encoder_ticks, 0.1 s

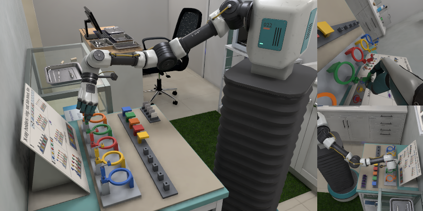R joints 37 43 59 70 -76 -88, 557 -504 138, 34 -15 -93, 51 86 4, 2, tips 15 34 124, 16 57 125, 7 45 63, -10 42 56, -22 42 51. Torso joints 448. Base. Camera 1091 286 686, -69 -55 -48, -62 79 -1
2468,2532,2720,2847,1183,1048,2,15,34,124,16,57,125,7,45,63,-10,42,56,-22,42,51,448,0,0,2048

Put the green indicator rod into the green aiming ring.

2468,2523,2695,2844,1196,1025,0,16,45,120,18,45,121,7,45,63,-11,43,56,-22,42,51,448,0,0,2048
